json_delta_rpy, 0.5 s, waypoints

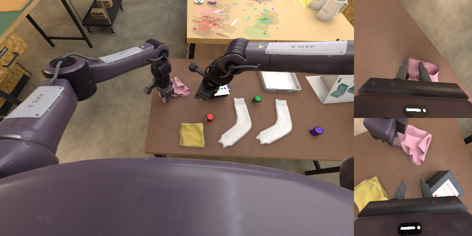R 528 -81 115, 31 20 -93, 89 -39 21, 36. L 555 88 18, 0 0 -100, 74 68 0, 30. Base. Camera 120 2 658, 45 2 -89, 5 -100 0

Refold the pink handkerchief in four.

{"right": {"position": {"x": -0.1, "y": 0.8, "z": -0.1}, "rotation": {"roll": -0.4, "pitch": -0.1, "yaw": 0.0}}, "left": {"position": {"x": -0.1, "y": 0.0, "z": -7.4}, "rotation": {"roll": 0.0, "pitch": -0.1, "yaw": 0.1}}}
